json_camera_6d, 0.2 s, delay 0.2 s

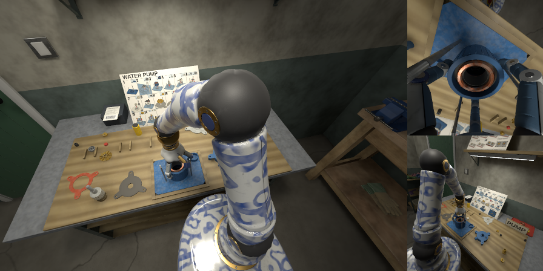R -119 127 699, 0 63 78, -97 17 -14, 89, tips 0 -53 146, 48 27 147, -43 25 146. Base. Camera 704, 0 -64 -77
{"arm": {"position": [-0.119, 0.127, 0.699], "rotation": [0.224, 0.757, -0.614, -0.975, 0.171, -0.145], "gripper": 0.089, "thumb": [0.000, -0.053, 0.146], "index": [0.048, 0.027, 0.147], "middle": [-0.043, 0.025, 0.146]}, "base": [0.000, 0.000, 0.000]}

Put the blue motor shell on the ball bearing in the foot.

{"arm": {"position": [-0.118, 0.127, 0.699], "rotation": [0.224, 0.758, -0.613, -0.975, 0.171, -0.145], "gripper": 0.100, "thumb": [0.000, -0.060, 0.146], "index": [0.054, 0.031, 0.147], "middle": [-0.051, 0.029, 0.147]}, "base": [0.000, 0.000, 0.000]}
